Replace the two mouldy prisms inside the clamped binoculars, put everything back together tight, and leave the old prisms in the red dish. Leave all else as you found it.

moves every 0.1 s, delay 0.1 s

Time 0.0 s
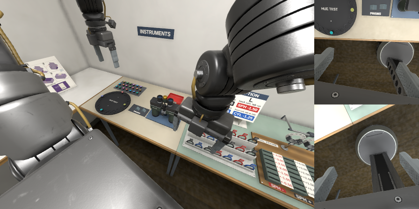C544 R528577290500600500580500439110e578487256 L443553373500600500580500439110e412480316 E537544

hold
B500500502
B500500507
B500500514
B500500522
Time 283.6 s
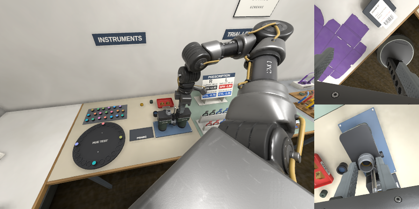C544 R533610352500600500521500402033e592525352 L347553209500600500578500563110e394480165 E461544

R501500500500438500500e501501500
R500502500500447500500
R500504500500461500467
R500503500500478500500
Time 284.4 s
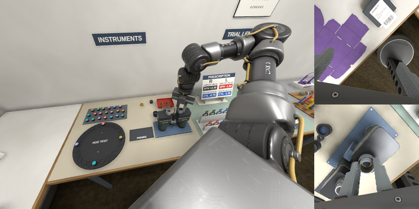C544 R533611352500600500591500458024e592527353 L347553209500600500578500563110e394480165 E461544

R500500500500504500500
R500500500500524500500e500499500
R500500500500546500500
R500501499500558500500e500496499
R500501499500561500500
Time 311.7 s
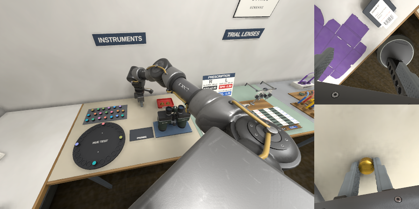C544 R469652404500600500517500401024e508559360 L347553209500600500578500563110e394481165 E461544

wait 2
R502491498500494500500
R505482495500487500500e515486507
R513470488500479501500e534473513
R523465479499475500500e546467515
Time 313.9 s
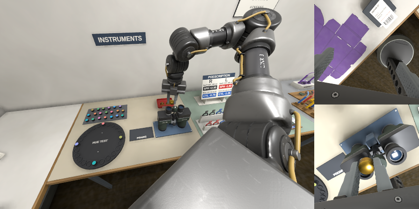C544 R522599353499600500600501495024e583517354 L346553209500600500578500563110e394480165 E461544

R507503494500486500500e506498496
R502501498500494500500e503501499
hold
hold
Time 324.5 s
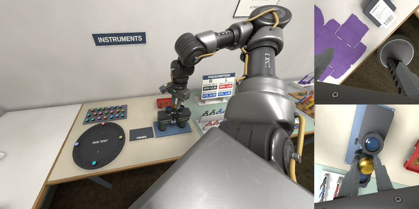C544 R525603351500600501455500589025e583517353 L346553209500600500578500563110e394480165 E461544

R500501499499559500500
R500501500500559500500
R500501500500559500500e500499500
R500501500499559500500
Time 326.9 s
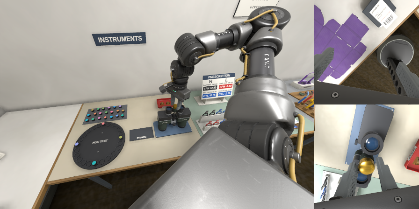C544 R525603351500600500422500563033e584518353 L347553209500600500578500563110e394480165 E461544

R500500500500436500500e500499500
R500500499500437500500
R500500500500437500500e500499500
R500500500500435500500
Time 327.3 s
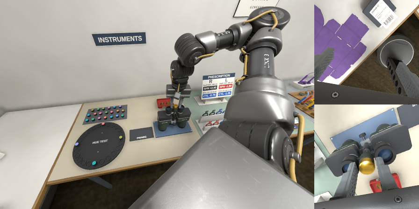C544 R525603351500600500402500479033e584518353 L347553209500600500578500563110e394480165 E461544

R500500500500436500500
R500500500500437500500e501501500
R500500500500436501500
R500499500500435501500e501499498
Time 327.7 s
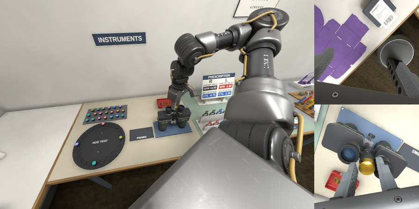C544 R525603351500600500455500410033e584518353 L347553209500600500578500563110e394480165 E461544

R500499500500436500500
R500500500500436500500
R500500500500436500500e500501501
R500500500500436500500
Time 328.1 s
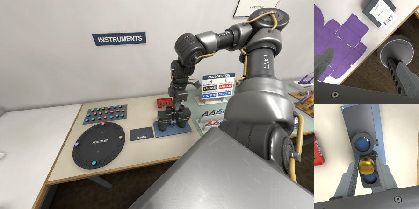C544 R525603351500600500541500409033e584519354 L347553209500600500578500563110e394480165 E461544

R500500500500436500500
R500500499500437500500e500501500
R500500500500436500500
R500500500500439500500e500499499
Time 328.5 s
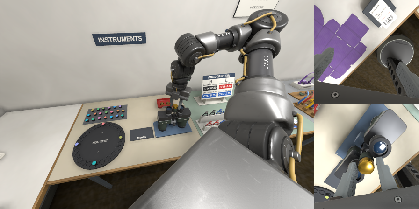C544 R525603351500600500597500475033e584519354 L347553209500600500578500563110e394480165 E461544

R500500500500459500500
R500500500500481500467
hold
hold
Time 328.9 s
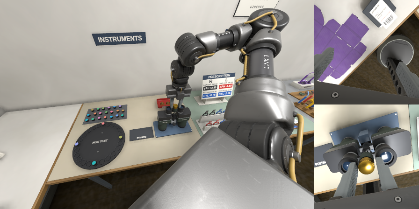C544 R525603351500600500599500513026e584519354 L346553209500600500578500563110e394480165 E461544

hold
R501499500500504500500
R501500500500523500500
R501500500500545500500e500499500
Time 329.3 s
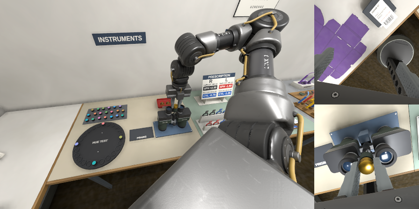C544 R525603351500600500600500501024e584519354 L347553209500600500578500563110e394480165 E461544

R501500500500557500500
R501500500500560500500
R501500500500560500500e500498499
R501500500500560500500
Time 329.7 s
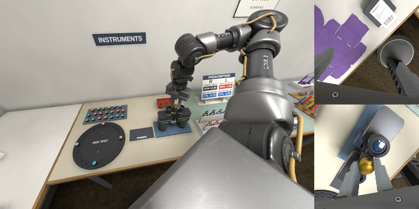C544 R525603351500600500570500428024e584519354 L347553209500600500578500562110e394480165 E461544

R501500500500559500500
R501500500500560500500e500499499
R501500500500560500500
R501500500500560500500
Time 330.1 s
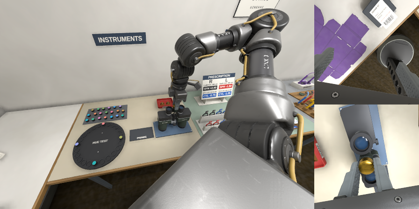C544 R525603351500600500494500400024e584518354 L347553209500600500578500563110e394480165 E461544

R501500500500559500500e499498499
R501500500499560500500
R501500500499559500500
R501500499499560500500e499499499
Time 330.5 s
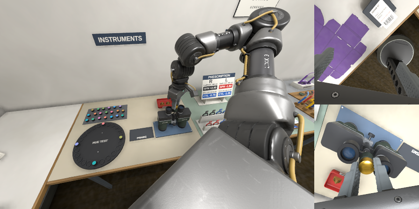C544 R525603351500600500422500438024e584518354 L347553209500600500578500563110e394480165 E461544

R501500499500559500500
R501500499500560500500
R501500499499560500500e500499499
R501500499499560500500
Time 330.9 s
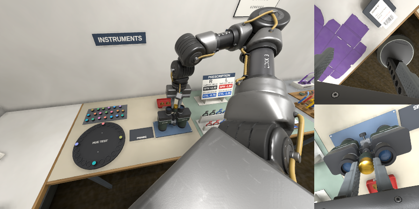C544 R525603351500600500401500516024e584518353 L347553209500600500578500563110e394480165 E461544

R501500499500559500500
R500500499500559499500e499499501
R500500499500560500500
R500500499499559500500e499498499
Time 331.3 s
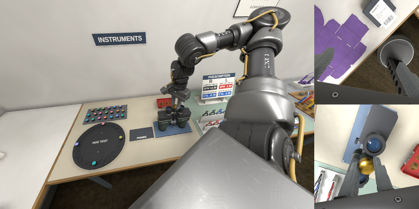C544 R525603351500600500446500584024e584518353 L347553209500600500578500563110e394480165 E461544

R500500499499559500500
R500500500499559500500
R500500500499559500500e499498499
R500500500499559500500
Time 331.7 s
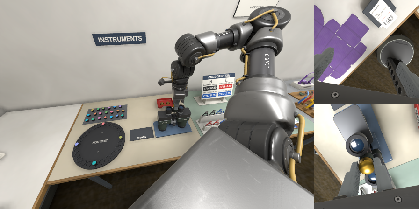C544 R525604351500600500524500597024e584517353 L347553209500600500578500563110e394480165 E461544

R500500500499560500500
R500500500499557500500
R500500500499537500500
hold
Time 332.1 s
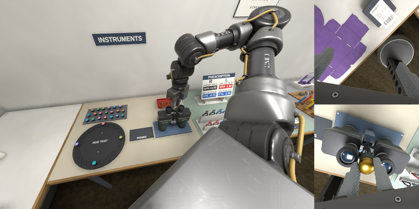C544 R525604351500600500582500557024e584517353 L347553209500600500578500563110e394480165 E461544

R500500500500503500500
Re500497499
hold
hold
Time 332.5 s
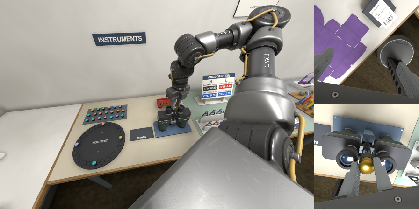C544 R525604351500600500584500554024e583517353 L347553209500600500578500563110e394480165 E461544

hold
R500500500500499500510
R500500500500499500509
R500500500500500500500
hold
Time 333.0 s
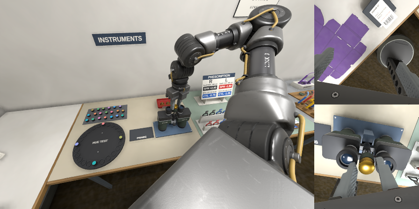C544 R525604351500600500584500555034e583517353 L347553209500600500578500563110e394480165 E461544

R501500500500487500500
R501500500500463500500
R500500500500444500500e500500500
R500500500500437500500
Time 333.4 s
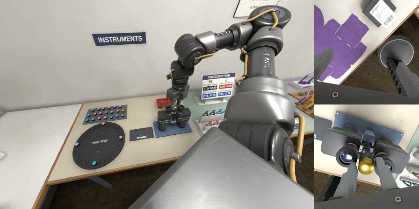C544 R525604351500600500562500579033e584517353 L347553209500600500578500563110e394480165 E461544

R500500500500437500500e500500500
R500500499500436500500
R500500500500437500500e500499500
R500500500500436500500
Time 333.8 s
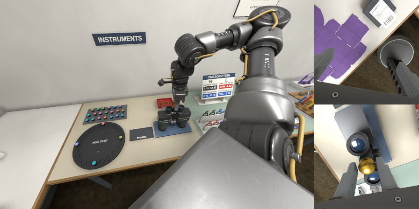C544 R525604351500600500478500597033e584517353 L347553209500600500578500563110e394480165 E461544

R500499500500437500500
R500500500500436500500e501500500
R500500500500436500500
R500500500500435500500
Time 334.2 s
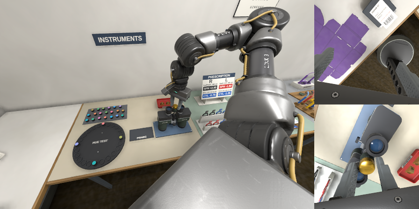C544 R525604351500600500410500544033e583517353 L347553209500600500578500563110e394480165 E461544

R500500500500436500500e501500500
R500500500500436501500
R500499500500437501500
R501500499500436500500e500500500
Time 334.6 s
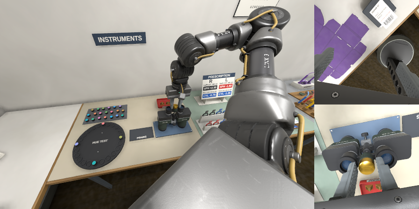C544 R525603351500600500409500458033e584518353 L347553209500600500578500563110e394480165 E461544

R500500500500435500500
R500500500500436500500
R500500500500436500500e500502501
R500499500500436500500
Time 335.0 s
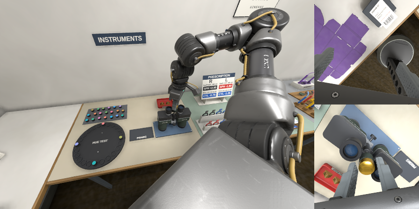C544 R525604351500600500476500403033e584519354 L347553209500600500578500563110e394480165 E461544

R500499500500436500500e500499500
R500500500500435500500
R500500500500436500500e501499500
R500500500500436500500
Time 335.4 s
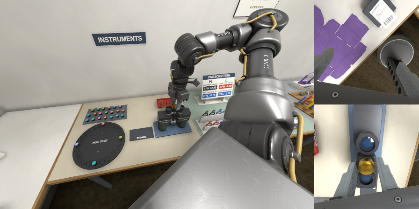C544 R525603351500600500561500420033e584519354 L347553209500600500578500563110e394480165 E461544

R500500500500436500500e501499500
R500500500499437500500
R500500500500449500500
R500500500500470500500
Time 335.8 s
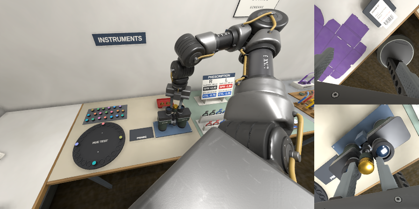C544 R525603351500600500600500496033e584519354 L347553209500600500578500563110e394480165 E461544

R500500500500489500467
hold
hold
hold
